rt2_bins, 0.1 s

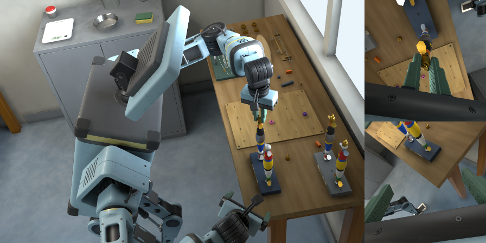R 418 -276 1071, 27 75 -60, 83 -50 -26, 110. L 489 48 1103, 0 1 -100, -87 49 0, 14. Base. Camera 392 -972 2126, -12 71 -70, 99 1 -15

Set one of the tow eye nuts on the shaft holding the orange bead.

0 128 128 128 128 128 128 0 128 128 128 128 127 86 233 128 128 128
